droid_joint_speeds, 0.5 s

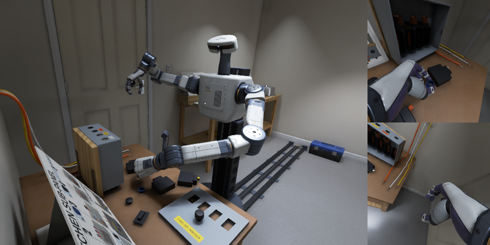R joints 115 82 -85 125 -99 90 -129, 451 -359 299, 0 0 -100, 98 -18 0, 42, tips 15 18 125, 23 76 126, 6 76 126, -10 40 66, -22 39 59. L joints 64 28 -71 62 115 -48 -4, 649 41 36, -35 -61 -71, -87 50 0, 7, tips 15 -31 124, 15 -63 125, 6 -44 67, -10 -41 60, -21 -41 54. Torso joints 636. Base. Camera 1026 665 497, -67 -68 -32, -72 69 4

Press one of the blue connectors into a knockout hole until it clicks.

[0.00, 0.00, 0.00, 0.00, 0.00, 0.00, 0.00, 0.56, 0.000, 0.000, 0.000, 0.000, 0.000, 0.000, 0.000, 0.000, 0.000, 0.000, 0.000, 0.000, 0.000, 0.000, 0.000, 0.51, 0.09, -0.66, 0.66, -1.25, 0.12, 1.10, 1.00, 0.000, 0.000, 0.000, 0.002, 0.000, 0.000, 0.000, 0.000, 0.002, 0.000, 0.000, 0.000, 0.000, 0.000, 0.000, 0.000, 0.000, 0.000, 0.000]
